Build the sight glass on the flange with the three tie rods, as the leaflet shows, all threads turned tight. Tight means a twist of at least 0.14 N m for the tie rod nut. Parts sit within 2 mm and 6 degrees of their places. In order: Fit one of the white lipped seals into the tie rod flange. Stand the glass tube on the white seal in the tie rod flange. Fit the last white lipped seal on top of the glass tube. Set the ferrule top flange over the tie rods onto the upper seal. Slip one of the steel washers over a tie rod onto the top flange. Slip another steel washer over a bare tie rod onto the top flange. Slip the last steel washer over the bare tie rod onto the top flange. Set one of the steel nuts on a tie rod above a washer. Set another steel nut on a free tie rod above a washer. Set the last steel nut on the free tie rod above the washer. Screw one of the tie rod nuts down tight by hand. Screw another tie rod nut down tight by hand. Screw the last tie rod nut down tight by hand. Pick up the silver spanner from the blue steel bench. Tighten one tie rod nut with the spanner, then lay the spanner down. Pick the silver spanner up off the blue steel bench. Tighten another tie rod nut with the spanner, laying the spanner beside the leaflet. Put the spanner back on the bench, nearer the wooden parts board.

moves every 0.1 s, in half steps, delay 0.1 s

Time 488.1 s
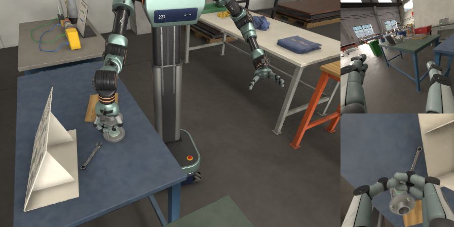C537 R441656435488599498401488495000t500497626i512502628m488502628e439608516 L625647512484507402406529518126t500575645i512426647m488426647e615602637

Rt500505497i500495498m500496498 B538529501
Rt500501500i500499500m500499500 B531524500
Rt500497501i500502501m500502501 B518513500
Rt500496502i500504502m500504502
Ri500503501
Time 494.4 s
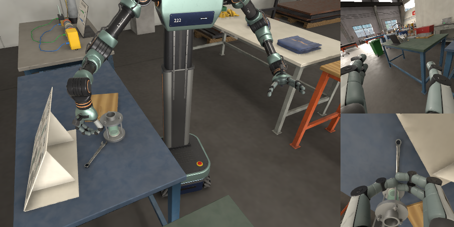C537 R418664444500600499402500522000t500492627i512504629m488504628e416604524 L641648500484507402406528518126t500575645i512426647m488426647e633602623

R508450503t500502499i500498499m500498499
Rt500510493i500491495m500491495
Rt500516488i500486491m500486491
Rt500515489i500487492
R502498502t500508495i500493496m500493496
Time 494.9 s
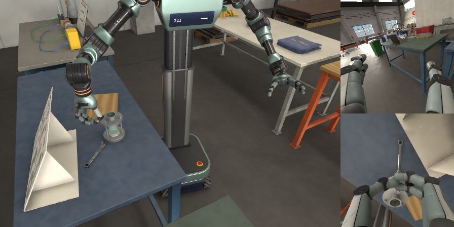C537 R420653444500600500403500522000t500496627i512501629m488501629e413600523 L641648500484507402406528518126t500575645i512426647m488426647e633602623

R508498501t500502500i500498500m500498500 B500499498
R514498497500498500500t500499501i500501501m500501501 B499497496
R521498493t500497501i500503501m500503501 B499495494
R525498490500496500500t500497501i500503501m500503501 B499494492
R531500488t500498500i500502500m500502500 B498493491
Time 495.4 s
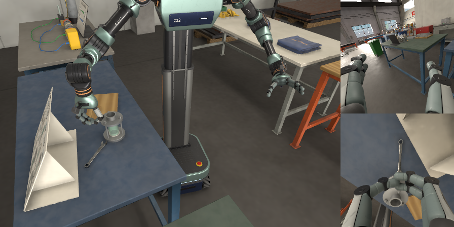C537 R420652444500600500402500522000t500496628i512502630m488502630e414602523 L640648499483507402406528518126t500575645i512426647m488426647e632602622

R537500488500496500500t500499500i500501500m500501500 B498492490
R541498489498494500500t500501500i500499500 B498492488
R545496485498494500500t500501500m500499500 B498491486
R549498483500494500500t500503499i500497499m500497499 B497490486
R549498483500494500500t500501500i500499500m500499500 B497489486
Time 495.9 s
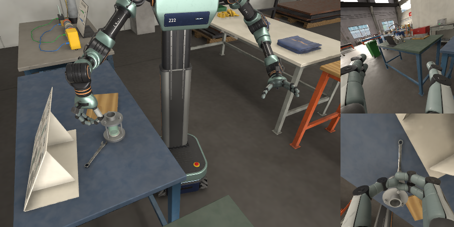C537 R420653444500600500402500522000t500494628i512504630m488504630e415607523 L632648494479507402407528522126t500575645i512426647m488426647e629602617

R547500483500496500500 B498490486
R545498485500496500500 B498490486
R547498485500494500500 B498491487
R543498485i500499499 B498491488
R539498489500496500500m500499499 B498492489
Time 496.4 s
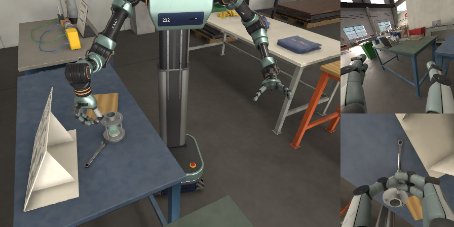C537 R420653444500600500402500522000t500494629i512504631m488504630e418611522 L620648488474507404408528527126t500575645i512426647m488426647e625602611

R535498490500496500500 B498493490
R527498492500496500500 B498494492
R522498494 B499495493
R514498497 B499496495
R508500499
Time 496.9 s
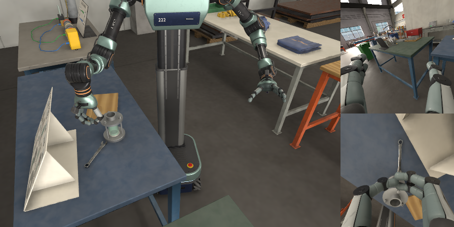C537 R420652444500600500403500522000t500494629i512503630m488504630e419612522 L614648485471507405409528530126t500575645i512426647m488426647e622602608

R504498500
hold
hold
hold
hold
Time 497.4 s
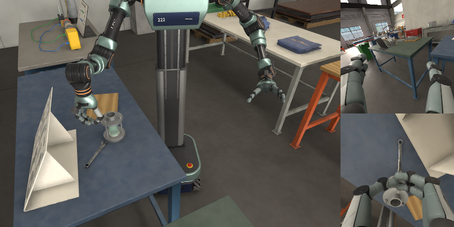C537 R420652444500600500403500523000t500494629i512503630m488504630e420612522 L612648484470507405409528531126t500575645i512426647m488426647e622602607

hold
hold
R500498502
hold
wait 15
R496530500500502500500
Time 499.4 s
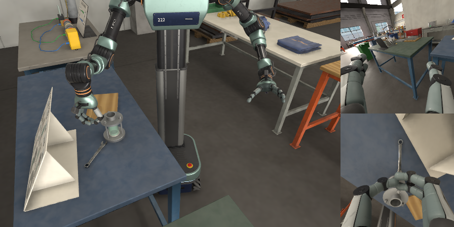C537 R420653444500600500403500523000t500494629i512503630m488504630e420612522 L612648484470507405409528531126t500575645i512426647m488426647e622602607

R494566498500504498500t500497500i500503500m500503500
R494590500498504498500t500489502i500511501m500511501
R492600503498504500500t500484502i500514500m500514500
R491612511t500486501i500515500m500514500
R491610517500502502500
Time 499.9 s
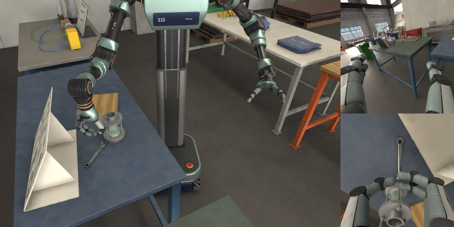C537 R419671444501600500403501526009t500486630i512511631m488511631e422615523 L612648484470507405409528531126t500575645i512426647m488426647e622602607

R495596518500502502500t500497499m500505500
R497572512
R500544506
R500524504
R498508502
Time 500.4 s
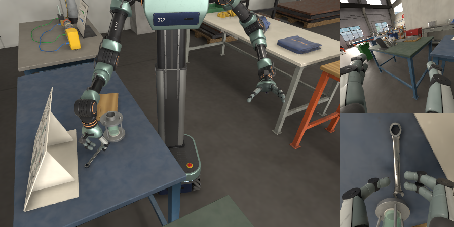C537 R417693447500600501404500527026t500478629i512521631m488520630e426616524 L612648484470507405409528531126t500575645i512426647m488426647e622602607

R498504502
hold
hold
hold
R500502500
R498508500500502500500
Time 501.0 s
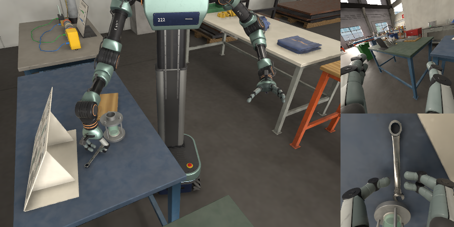C537 R417695447500600500404500527026t500478629i512521631m488520630e426616523 L612648484470507405409528531126t500575645i512426647m488426647e622602607

R498512500
R500512502
R500510502
R500506502
R500502502
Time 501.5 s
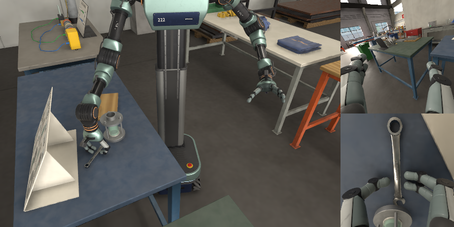C537 R417698447500600500404500528026t500478629i512521631m488520630e427615522 L612648484470507405409528531126t500575645i512426647m488426647e622602607

hold
hold
Rt500506500i500495500m500495500
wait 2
Rt500503500i500495500m500495500
hold
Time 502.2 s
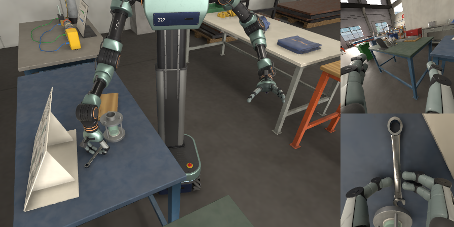C537 R417698447500600500404500528016t500483629i512517630m488516630e427615521 L612648484470507405409528531126t500575645i512426647m488426647e622602607

Rt500502501i500496501m500496501
Rt500503501i500496501m500496501
Ri500496500m500495500
R498502502t500499500i500499500m500499500
Rt500502498i500498498m500498498
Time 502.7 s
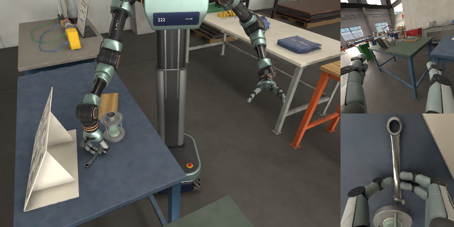C537 R417698447500600500404500528010t500486630i512513631m488512631e427615522 L612648484470507405409528531126t500575645i512426647m488426647e622602607

R498500502
R500494502t500504498i500497499m500497499
R500486502
R498480502
R498476500
R498474498t500504498i500497498m500496498
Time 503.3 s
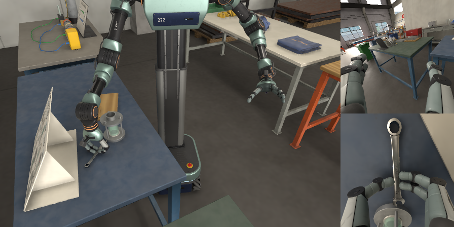C537 R417696447500600500404500528008t500486629i512511631m488511631e427616523 L612648484470507405409528531126t500575645i512426647m488426647e622602607

R498474498
R498474498t500505498i500496498m500495498
R498474498
R498476500t500506497i500495497m500494497
R500482502
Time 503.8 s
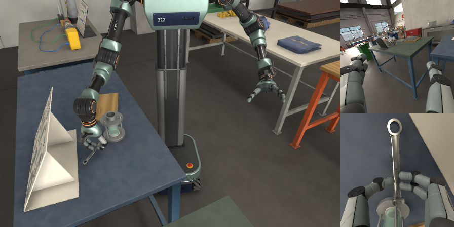C537 R417690446500600500404500528008t500486629i512511631m488511631e425616523 L612648484470507405409528531126t500575645i512426647m488426647e622602607

R500490502t500507496i500493497m500493496
hold
Rt500508495i500493496m500492495
hold
Rt500509495i500492495m500491495
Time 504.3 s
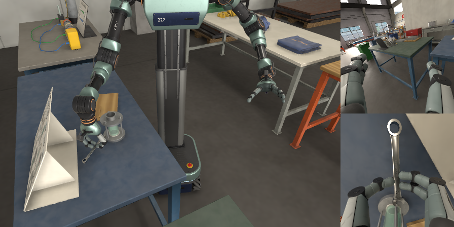C537 R417688446500600500404500528008t500486629i512511631m488511631e425616524 L612648484470507405409528531126t500575645i512426647m488426647e622602607

hold
R495496508t500510495i500491495
R487494519
R476490530t500511493i500490494m500490494
R469488536
